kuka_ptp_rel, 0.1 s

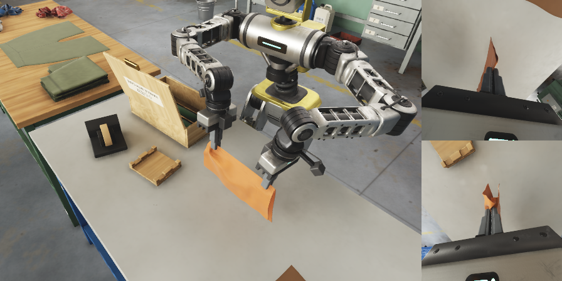R joints 95 -2 -88 66 89 -89 -16, 493 79 173, 11 5 -99, -99 11 -10, 2. L joints 87 52 -77 84 -86 91 -66, 517 278 174, 8 -19 -98, 99 -12 10, 2. Torso joints 381. Base. Camera 1009 524 780, -56 -51 -66, -67 74 0

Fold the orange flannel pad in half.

R: GRIP(0.0)
L: GRIP(0.0)
